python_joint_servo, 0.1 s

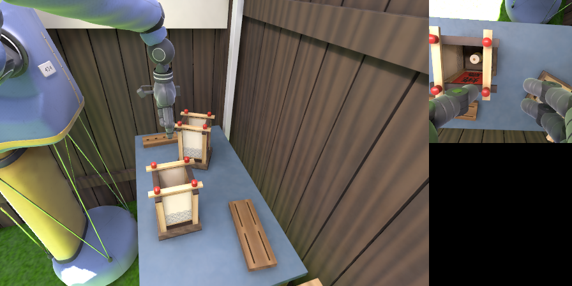R joints 129 50 -122 133 -73 18 74, 565 -265 1197, -1 2 -100, -9 100 2, 59, tips 0 -42 177, 15 40 178, -15 40 178. Torso joints 824. Base. Camera 574 -945 1626, 19 78 -60, 98 -21 5
arm.servo_j([2.257, 0.870, -2.125, 2.317, -1.266, 0.314, 1.286])
arm.gripper.move(0.059)
arm.move_thumb(0.000, -0.042, 0.177)
arm.move_index(0.015, 0.040, 0.178)
arm.move_middle(-0.015, 0.040, 0.178)
torso.move(0.824)
base.move(0.000, 0.000, 0.000)

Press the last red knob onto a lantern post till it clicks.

finish()
